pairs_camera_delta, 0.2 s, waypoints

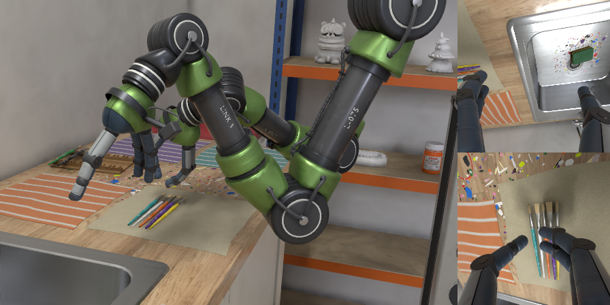R -134 49 1126, -30 87 40, 89 40 -21, 16, tips 0 -17 146, 12 16 147, -12 16 146. L -176 43 813, -29 90 33, -50 15 -85, 126, tips 0 75 145, 12 -74 147, -12 -74 147. Base. Camera 1330, 5 -96 -27

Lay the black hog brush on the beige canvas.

R: position x=-50 y=-18 z=+57 rotation rx=+0.1 ry=+0.0 rz=+0.1 grip=+1 thumb thumb_x=+0 thumb_y=-1 thumb_z=+0 index index_x=+0 index_y=+1 index_z=+0 middle middle_x=+0 middle_y=-1 middle_z=+0 | L: position x=+0 y=+0 z=+0 rotation rx=+0.2 ry=-0.7 rz=-0.1 | base forward=+0 left=+0 turn_left=+0.0
